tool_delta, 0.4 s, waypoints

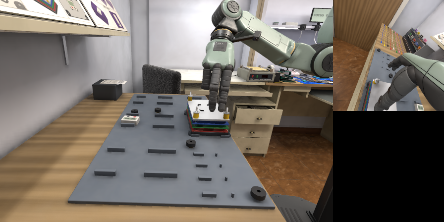R 158 159 531, 0 100 0, -34 0 -94, 115, tips 20 -13 148, 31 125 149, 8 125 150, -13 48 80. Base. Camera 281, 1 36 93, 100 -3 0

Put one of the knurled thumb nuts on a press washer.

R441491492500500532478t499514501i500486501m500486500r500500499
